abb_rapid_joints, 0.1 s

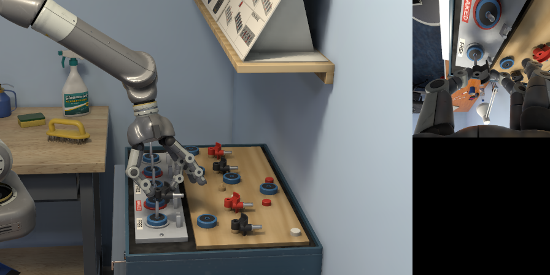R joints -6 -2 -25 125 -38 57 -15, 434 -219 112, 6 -32 -95, 99 -9 10, 34, tips 0 -30 176, 30 94 176, 0 28 178, -30 95 176. Torso joints 743. Base. Camera -168 -1582 799, 44 83 -35, 89 -46 2
MoveAbsJ [-5.6,-1.6,-25.4,124.7,-37.8,57.1,-15.2], vmax, fine, tool0;
g_MoveTo 34.4;
Set_thumb [0.0,-29.6,175.6];
Set_index [30.3,94.3,176.2];
Set_middle [0.0,28.1,177.6];
Set_ring [-30.3,94.6,176.2];
Set_torso [743.3];
Set_base [0.0,0.0,0.0];

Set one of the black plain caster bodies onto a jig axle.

MoveAbsJ [-5.6,-1.6,-25.4,125.3,-37.7,56.4,-15.2], vmax, fine, tool0;
g_MoveTo 19.2;
Set_thumb [0.0,-19.5,172.6];
Set_index [30.3,94.4,176.1];
Set_middle [0.0,13.1,172.6];
Set_base [0.2,0.0,0.0];
